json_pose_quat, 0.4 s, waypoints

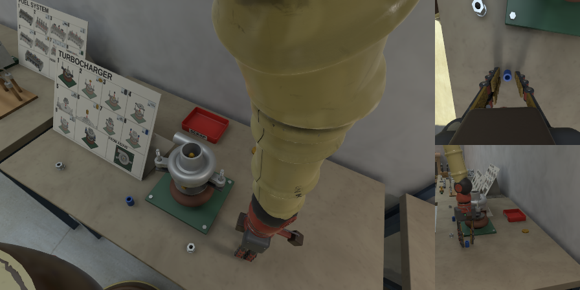R 289 -433 33, 0 0 -100, 97 -25 0, 37. Base. Camera 115 -308 672, 63 -4 -78, 5 -99 9
{"arm": {"position": [0.289, -0.433, 0.033], "rotation": [0.001, 0.789, 0.614, 0.001], "gripper": 0.037}, "base": [0.000, 0.000, 0.000]}

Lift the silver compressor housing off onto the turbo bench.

{"arm": {"position": [0.304, -0.419, 0.139], "rotation": [0.003, 0.802, 0.598, 0.000], "gripper": 0.077}}
